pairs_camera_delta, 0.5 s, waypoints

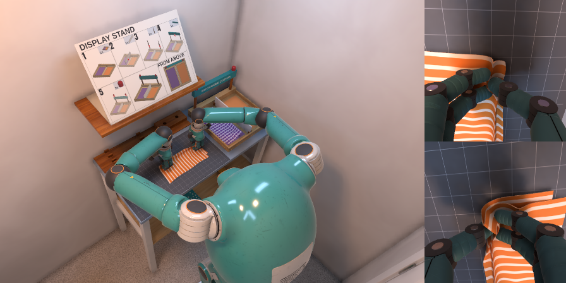R -88 22 1584, -12 59 80, 64 66 -39, 0, tips 0 -8 143, 12 7 146, -12 7 145. L -233 107 1499, -12 59 80, -63 -67 39, 0, tips 0 1 144, 12 -13 145, -12 -10 146. Base. Camera 1270, 8 -63 -77

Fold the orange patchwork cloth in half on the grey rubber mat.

R: position x=-4 y=-10 z=-3 grip=+32 thumb thumb_x=+0 thumb_y=-17 thumb_z=+2 index index_x=+0 index_y=+16 index_z=+1 middle middle_x=+0 middle_y=+17 middle_z=+1 | L: position x=-4 y=-9 z=-3 grip=+32 thumb thumb_x=+0 thumb_y=+25 thumb_z=+1 index index_x=+0 index_y=-10 index_z=+2 middle middle_x=+0 middle_y=-14 middle_z=+1 | base forward=+0 left=+0 turn_left=+0.0
